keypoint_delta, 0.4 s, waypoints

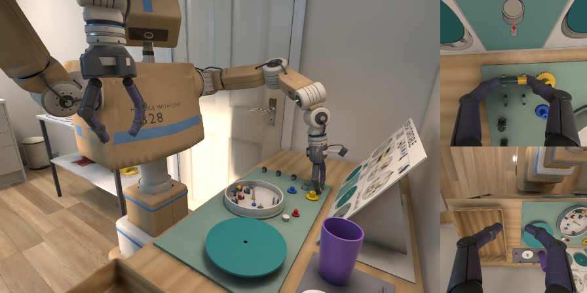R -188 115 423, 0 100 0, 61 0 79, 40, tips 0 -29 146, 0 28 146. L 343 380 712, 14 98 -10, -58 0 -82, 45, tips 0 31 146, 0 -31 146. Base. Camera 410, 0 32 95, 100 -1 0

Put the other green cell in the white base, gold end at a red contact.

R500500500497500496502500503t500500500i500500500 L498482500509501512492501488t500491498i500513497 B500500500
